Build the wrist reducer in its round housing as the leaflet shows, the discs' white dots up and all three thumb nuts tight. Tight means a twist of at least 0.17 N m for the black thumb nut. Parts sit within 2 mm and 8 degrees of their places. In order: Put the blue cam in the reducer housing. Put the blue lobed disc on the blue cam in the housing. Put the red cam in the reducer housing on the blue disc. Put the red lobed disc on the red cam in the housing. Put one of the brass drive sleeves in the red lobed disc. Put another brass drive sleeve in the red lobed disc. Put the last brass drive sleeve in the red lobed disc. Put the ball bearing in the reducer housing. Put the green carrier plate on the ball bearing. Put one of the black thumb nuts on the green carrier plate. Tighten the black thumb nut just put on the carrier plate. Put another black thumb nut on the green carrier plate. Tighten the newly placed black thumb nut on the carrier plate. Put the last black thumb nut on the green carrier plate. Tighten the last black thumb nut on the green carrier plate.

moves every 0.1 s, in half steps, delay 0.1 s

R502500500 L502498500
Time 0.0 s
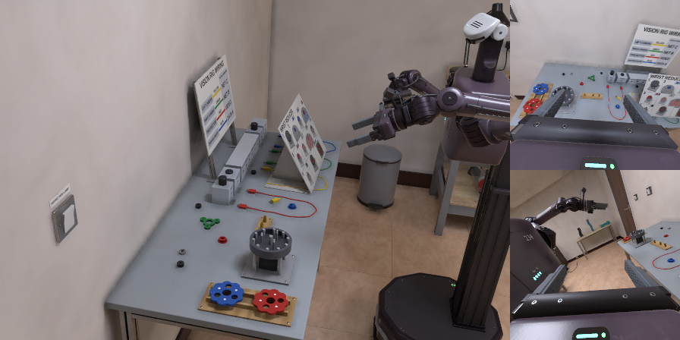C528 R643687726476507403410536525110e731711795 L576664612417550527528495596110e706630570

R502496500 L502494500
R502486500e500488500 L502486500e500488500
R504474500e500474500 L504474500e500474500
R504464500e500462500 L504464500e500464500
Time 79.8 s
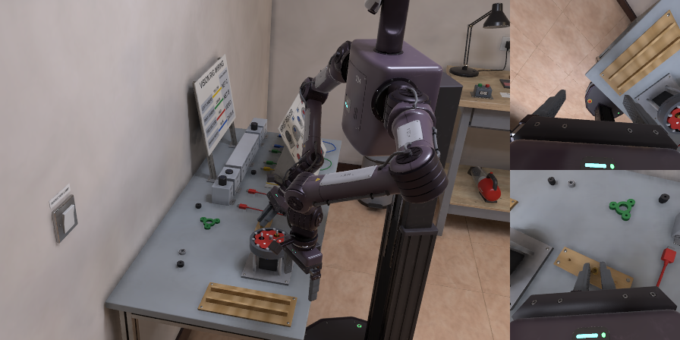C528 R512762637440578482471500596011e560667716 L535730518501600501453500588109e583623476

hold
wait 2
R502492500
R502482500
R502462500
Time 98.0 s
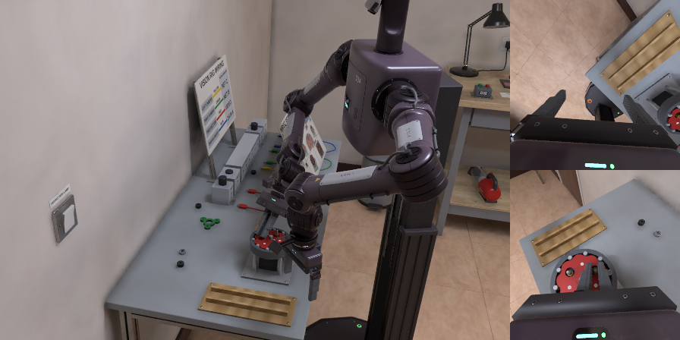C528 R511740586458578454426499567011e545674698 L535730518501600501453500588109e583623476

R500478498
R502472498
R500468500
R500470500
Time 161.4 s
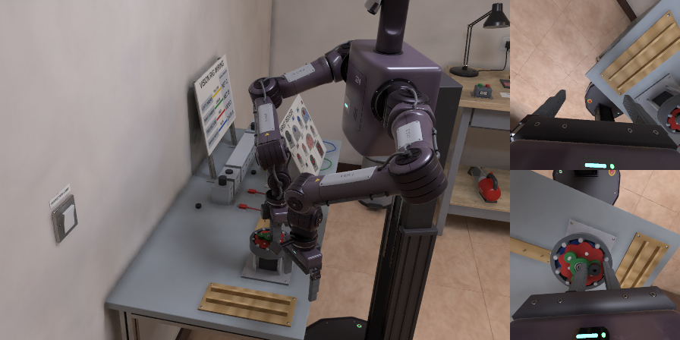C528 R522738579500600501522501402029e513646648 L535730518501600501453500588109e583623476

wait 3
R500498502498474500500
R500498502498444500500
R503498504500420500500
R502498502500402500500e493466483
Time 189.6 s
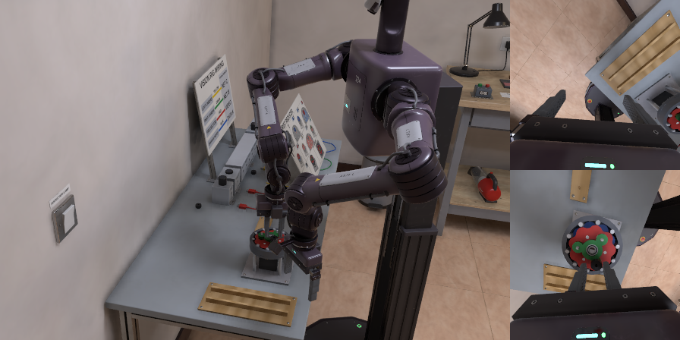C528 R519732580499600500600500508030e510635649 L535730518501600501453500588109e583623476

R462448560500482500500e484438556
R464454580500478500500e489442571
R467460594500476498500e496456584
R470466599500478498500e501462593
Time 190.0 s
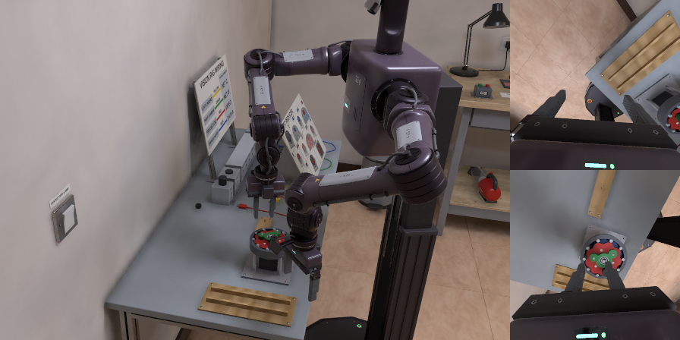C528 R512723592499600500598501521038e507625660 L535730518501600501453500588109e583622476

R475474602500478500500
R477478604500476500500
R481484605500478500500
R482486607502478500500
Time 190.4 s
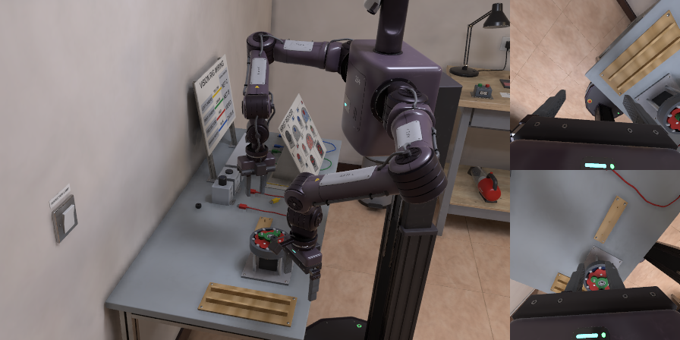C528 R505716614500600499592500538038e510617682 L535730518501600501453500588109e583623476

R484490607502478500500e541480586
R484492607500478500500
R485494607500478500500
R488498608500478500500
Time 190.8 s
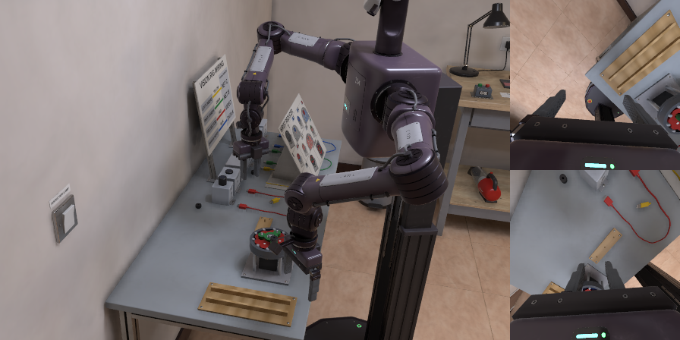C528 R501714637500600500585500553038e520614702 L535730518501600501453500588109e584624476

R488502610500478502500
R490504610502478502500
R492506609502478500500
R494510607500478500500
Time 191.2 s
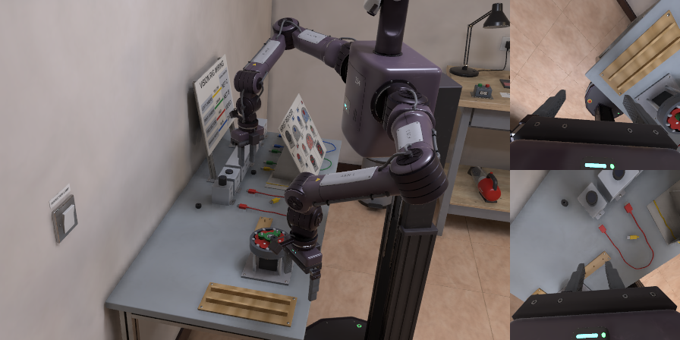C528 R498714661500600500575501567038e534614719 L535730518501600501453500588109e584623476

R494512607500478500500e558506540
R496516607500478500500
R497520604500478502500
R500524606502478502500
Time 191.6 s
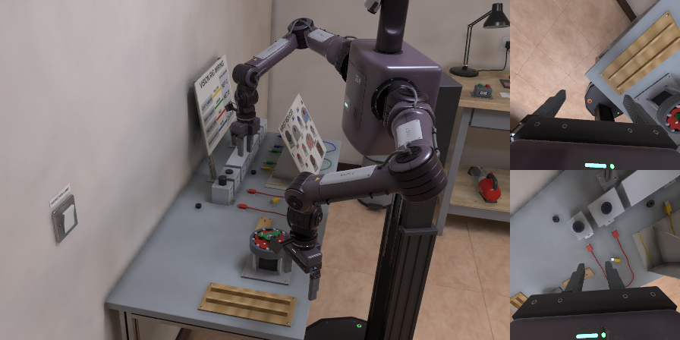C528 R497718688500600499561501579038e551617730 L535730518501600501453500588109e583622476

R501526604502478500500
R503530601500478500500
R504534599500478502500
R508540596502480502500e515514503
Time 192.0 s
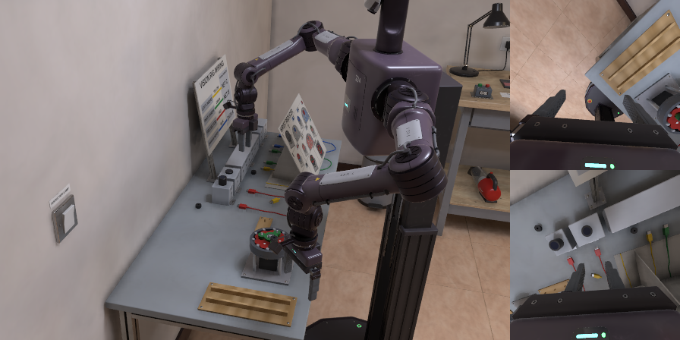C528 R497724708500600499549501587038e558620732 L535730518501600501453500588109e583622476

R512550593502480500500e504514499
R512556587500480500500e491514496
R517564578500480502500
R521572569500480502500
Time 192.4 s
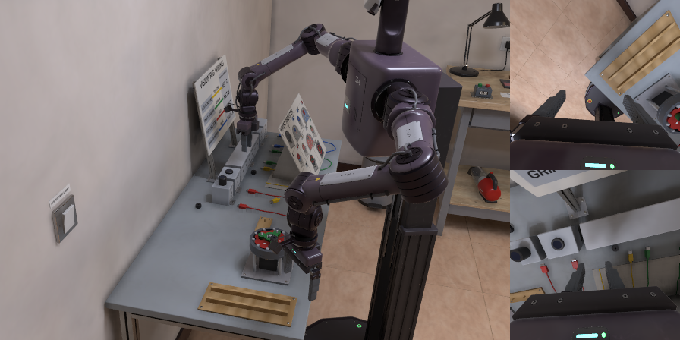C528 R499737731500600499533501595038e559623733 L535730518501600501453500588109e584623476

R524578552500484502500
R527578536502490502500e473532487
R526568520e482538489
R522556508500498500500
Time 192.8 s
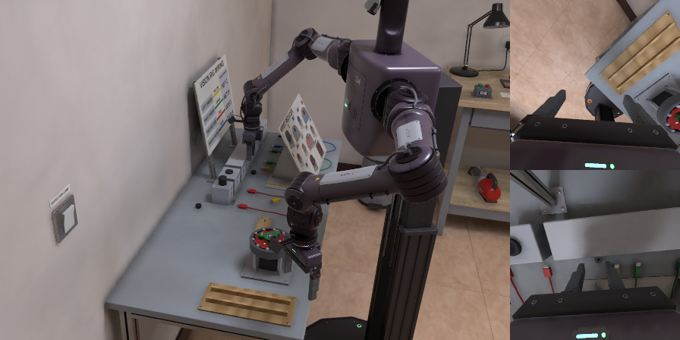C528 R503752741500600500523500597038e554627731 L535730518501600501453500588109e583623476

R512536500
R506520499
hold
R502500498
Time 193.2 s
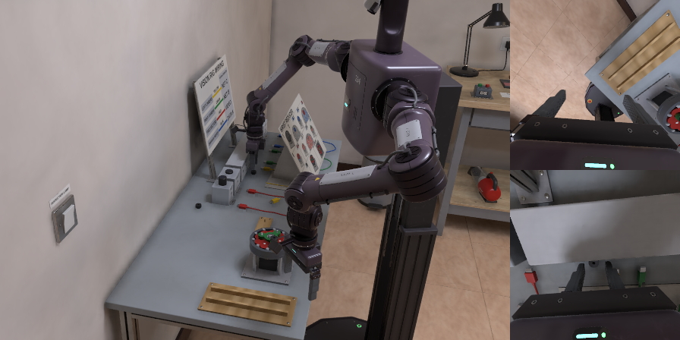C528 R506762743500600500522500598038e551633729 L535730518501600501453500588109e583623476

hold
hold
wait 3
R501498496
hold
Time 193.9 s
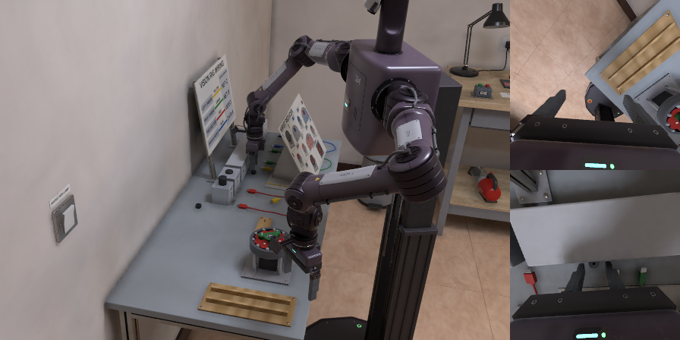C528 R506762742500600500522500598038e551633729 L535730518501600501453500588109e583623476

hold
hold
R504504497
R503512495500502502500
R503522495
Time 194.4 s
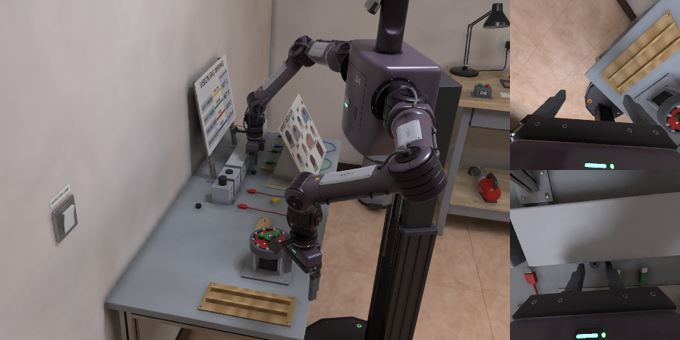C528 R506762742500600500522500598038e551633729 L535730518501600501453500588109e583623476

R504528497
R502524498
R502514498
R502504500502500500500
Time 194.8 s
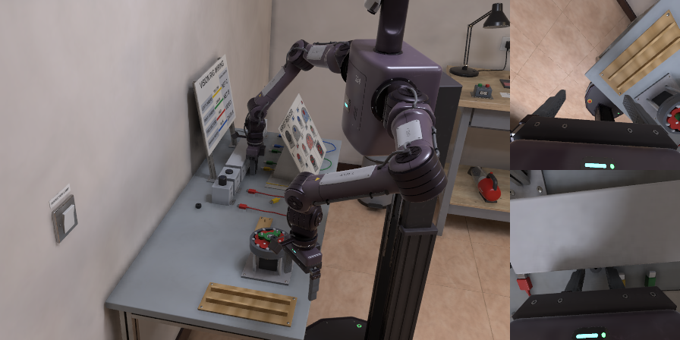C528 R506768741499600500523500597038e549636727 L535730518501600501453500588109e583623476

hold
R502498500
R502498500500500500462
hold
hold
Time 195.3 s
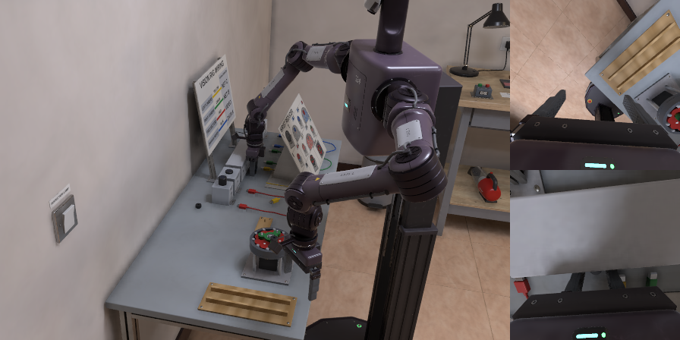C528 R506769742500600500523500597038e548637726 L535730518501600501453500588109e583623476

R502498498
hold
hold
hold
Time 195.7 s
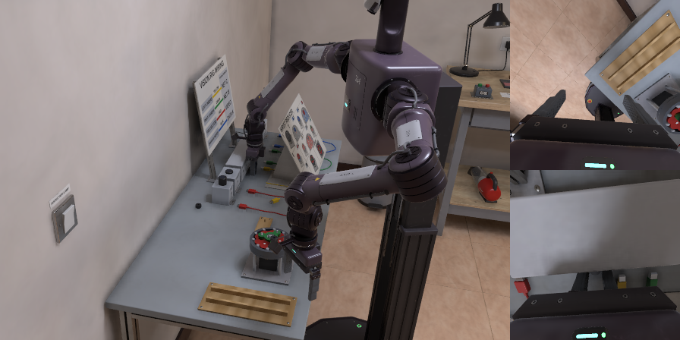C528 R506769741500600500523500597022e548637726 L535730518501600501453500588109e583623476

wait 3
R502490500
R502478500
R502462500
R502448498
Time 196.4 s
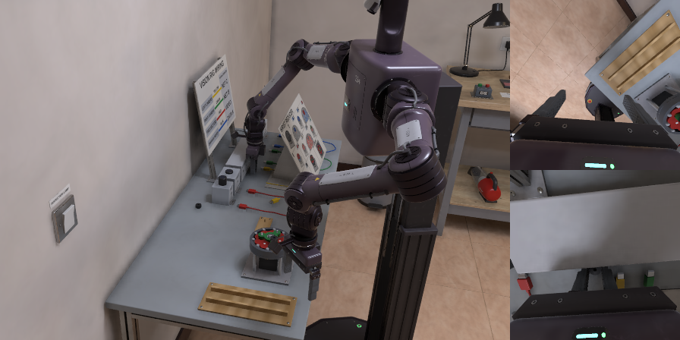C528 R506766741500600500523500597022e549636727 L535730518501600501453500588109e583623476

R504436499
R502430498
R494432491500494500500
R486440480500488500500
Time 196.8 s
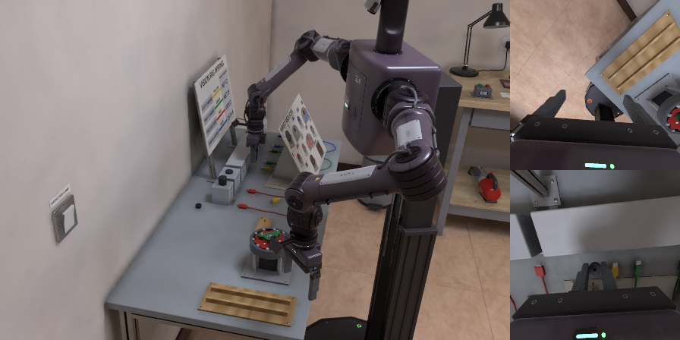C528 R506752741499600501522500598022e557628732 L535730518501600501453500588109e583623476

R486446458500478498500
R488450437500470498500
R495454418500466500500
R501460406500464500500
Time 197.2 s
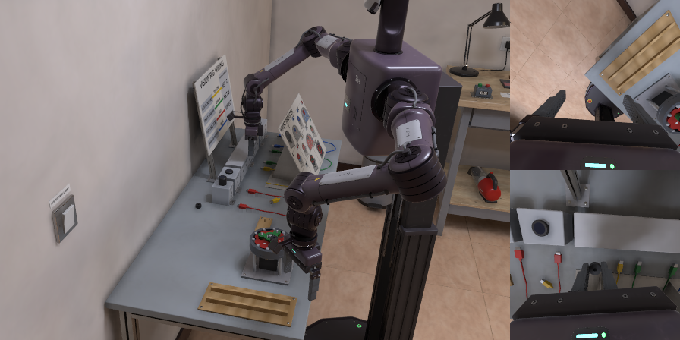C528 R503740731500600500504500600022e561625733 L535730518501600501453500588109e583623476

R503466398500464500500
R506470393500466500500
R506474391498466500500
R508478391498464498500e461498489
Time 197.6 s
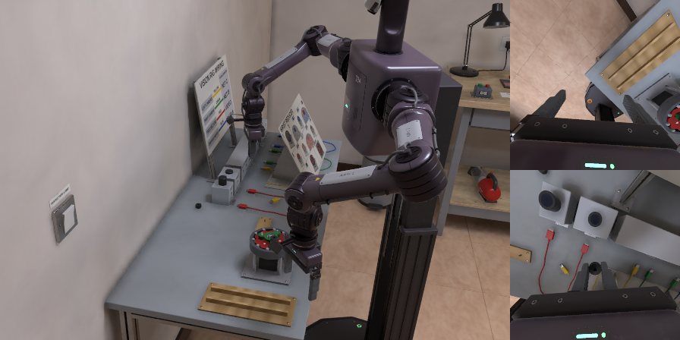C528 R503733708499600501477499597022e562624733 L535730518501600501453500588109e583623476

R510480392500466498500e452500483
R510480392500466500500e447500479
R514484392500466500500
R514486392500468500500
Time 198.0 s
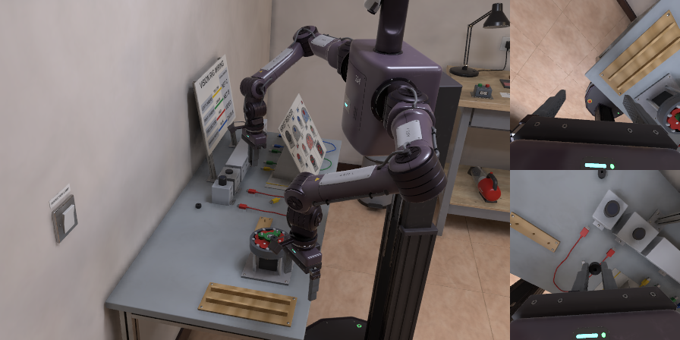C528 R505729684500600500451500587022e553624730 L535730518501600501453500588109e583623476

R516488391500468500500
R516490391498468500500
R516492391498468500500e423506439
R518492391500466500500e420504430
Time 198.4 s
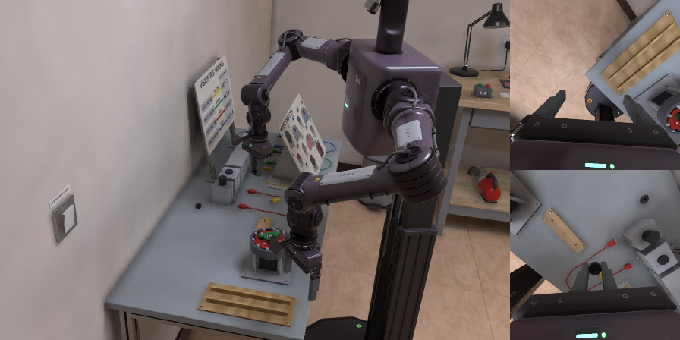C528 R508726657499600500429500571022e534625719 L535730518501600501453500588109e583622476

R518492393500466500500e424506423
R518494393500468500500e429508414
R520498392500468500500
R520500392500466500500
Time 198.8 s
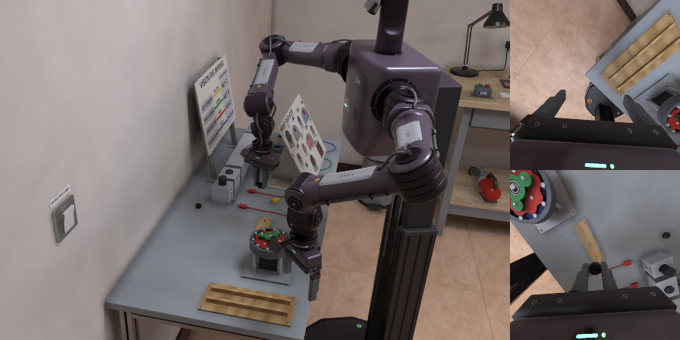C528 R511726636499600500415499553022e521626705 L535730518501600501453500588109e583623476

R523500394498466498500
R525504396498466500500
R525508398498466500500
R529512403500468500500
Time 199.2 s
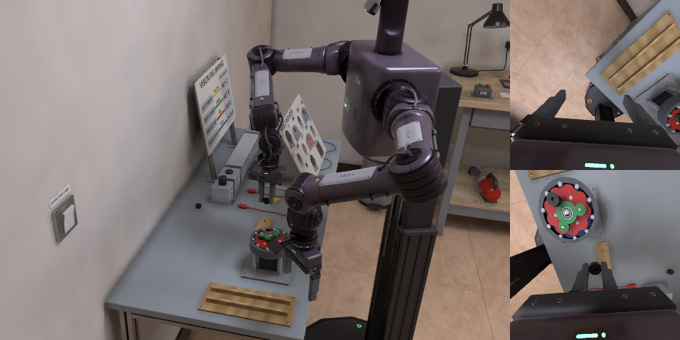C528 R516726611500600500404500529022e511630683 L535730518501600501453500588109e584623476

R531516415500470500500
R529520429498472500500
R526524454498482500500
R522526476498492500500
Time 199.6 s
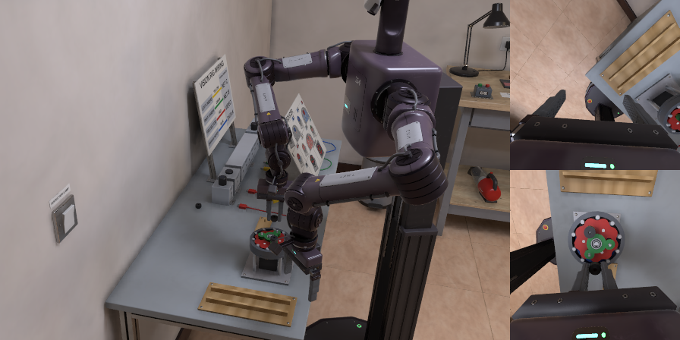C528 R523731593500600500400500506022e508635659 L535730517501600501453500588109e583623476

R512522490
R506516499
R503508504500500500500
hold
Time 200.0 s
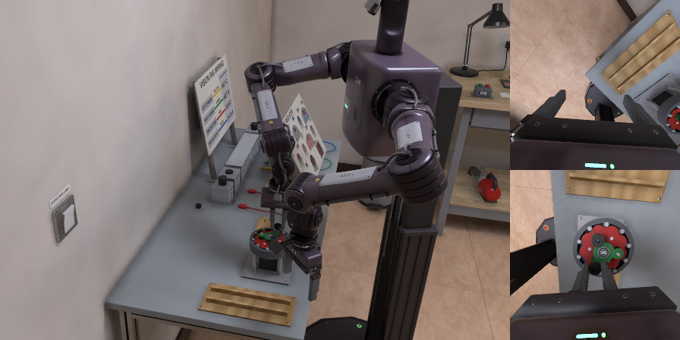C528 R524735591500600500400500505022e509637657 L535730518501600501453500588109e583623476

hold
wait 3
R501498504
hold
R503500504
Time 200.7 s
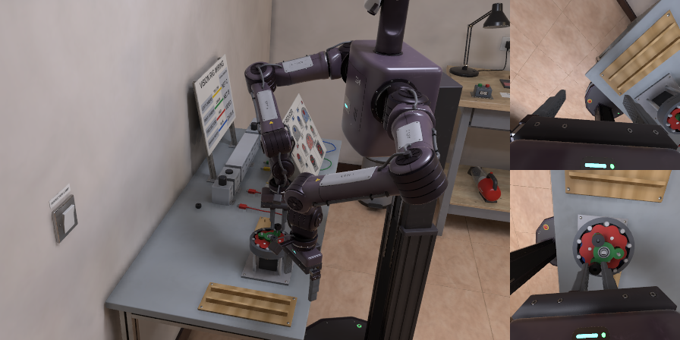C528 R524735591500600500400500505022e509637657 L535730518501600501453500588109e583623476

hold
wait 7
R498500502500500502500
R498502502
R500506502
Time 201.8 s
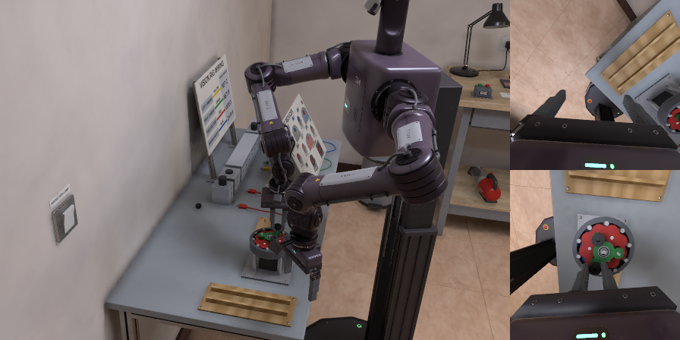C528 R524736591500600500400500505022e509637657 L535730518501600501453500588109e583623476

R502508502498500500500
R502508502
R503506504
hold
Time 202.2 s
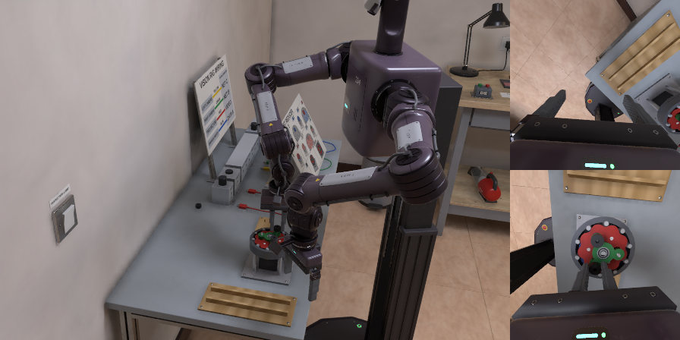C528 R524737591499600499400499505022e509638657 L535730518501600501453500588109e583623476

hold
R501502504500532500504
R501502504500566500500
R503502504500590500500
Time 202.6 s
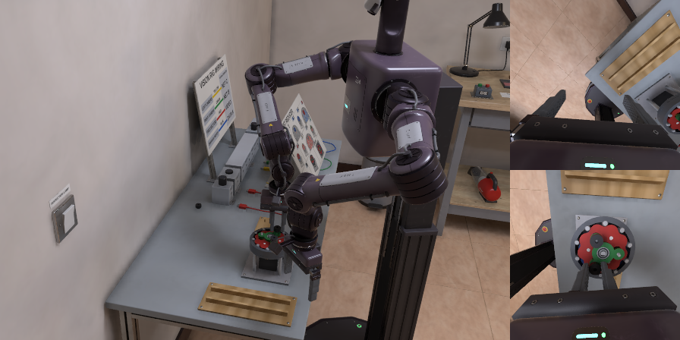C528 R524737591499600499402500522022e510640658 L535730518501600501453500588109e583623476

R503502504500604500500e504512501
R503502504498608500500e502502500
R502502502498608500500e500500500
R502502502500610498500e502506498
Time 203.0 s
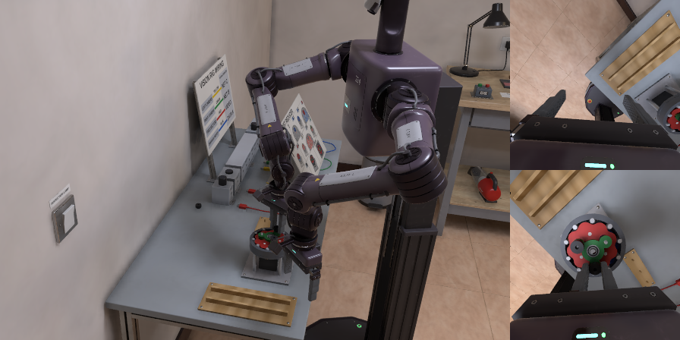C528 R524737591499600499445500584022e510642659 L535730518501600501453500588109e583623476

R502502502500610498500e499498496
R502502502498608500500e500502500
R502502502498608500500e500500500
R502502502498610498500e502506502
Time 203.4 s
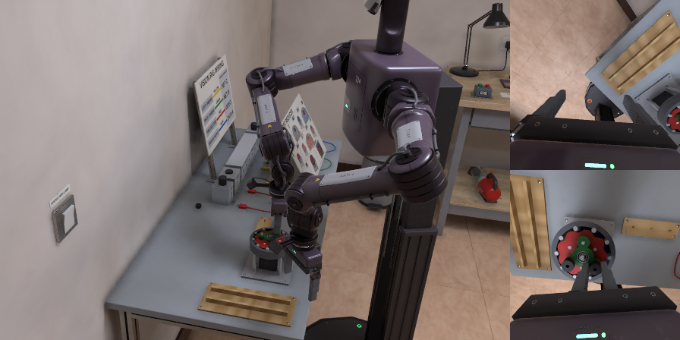C528 R524738591499600500524501597022e510642659 L535730518501600501453500588109e583623476

R502502502498610498500e500500500
R502502502498610498500e501502496
R502502502500610500500e499500496
R502502502500610500500e502506500
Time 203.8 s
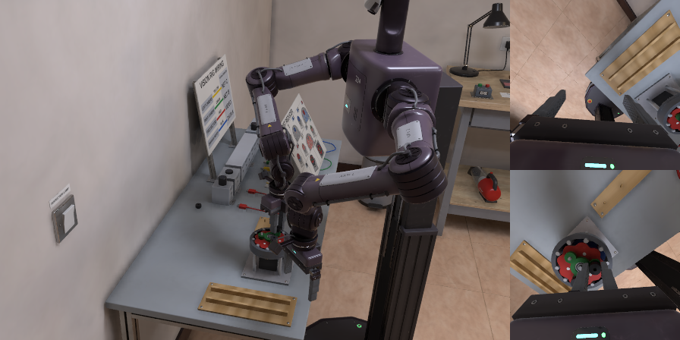C528 R524738591499600499583501556022e510642659 L535730518501600501453500588109e583623476

R502502502498608498500e502504500
R502502502498608498500e500502502
R502502502498608500500e500500498
R502502502500610500500
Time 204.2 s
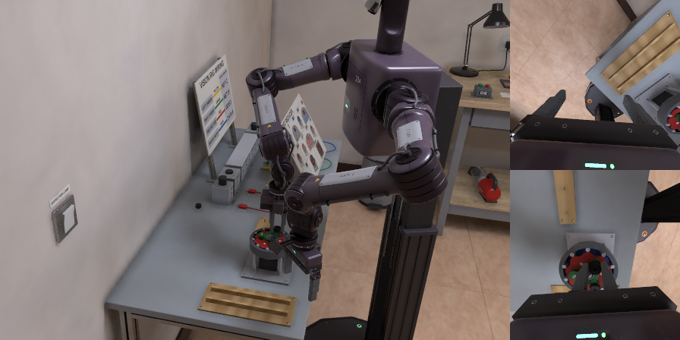C528 R524738591499600499597501477022e510642659 L535730518501600501453500588109e583623476

R500502502500608498500
R500502502498596498500e508524509
R500502502498578500510
R500500502498546500507
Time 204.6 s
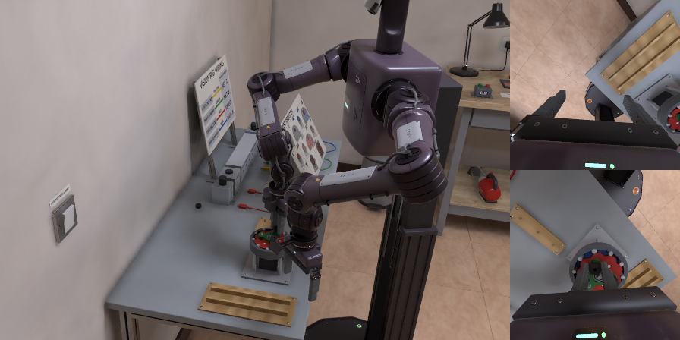C528 R524738591499600500546500411022e512647661 L535730518501600501453500588109e583623476

hold
hold
R502500502500500500500
R502500502
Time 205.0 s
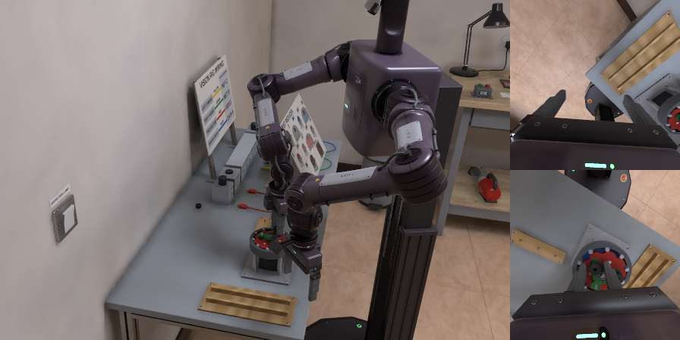C528 R524738591499600499534500406030e512648661 L535730518501600501453500588109e583623476

hold
hold
R503498504
R503498506500496500500
R503498504500474500500
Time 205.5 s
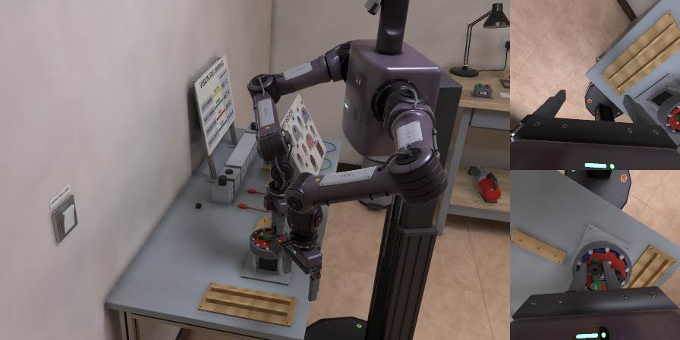C528 R524738592499600500534500406029e512648661 L535730518501600501453500588109e583623476

R502498502500448500500
R502500502500420502500
R502500502500400502500e490468488
R502498502500394500500
